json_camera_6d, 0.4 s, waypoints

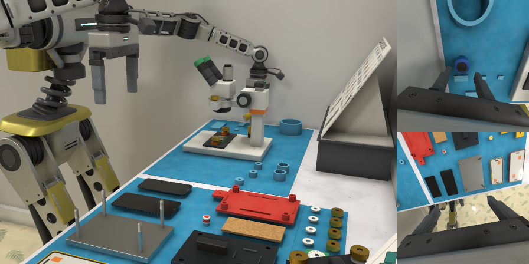R -164 -81 848, -1 96 30, -36 27 -89, 110. L 226 -93 1631, -2 96 29, -58 23 -79, 53. Base. Camera 1211, 1 -96 -30
{"right": {"position": [-0.164, -0.081, 0.848], "rotation": [0.934, 0.114, -0.338, -0.356, 0.273, -0.894], "gripper": 0.110}, "left": {"position": [0.226, -0.093, 1.631], "rotation": [0.818, 0.183, -0.546, -0.575, 0.228, -0.786], "gripper": 0.053}, "base": [0.000, 0.000, 0.000]}

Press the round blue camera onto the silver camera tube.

{"right": {"position": [-0.164, -0.081, 0.848], "rotation": [0.934, 0.114, -0.338, -0.356, 0.273, -0.894], "gripper": 0.110}, "left": {"position": [0.227, -0.079, 1.635], "rotation": [0.819, 0.174, -0.547, -0.574, 0.234, -0.785], "gripper": 0.053}, "base": [0.000, 0.000, 0.000]}
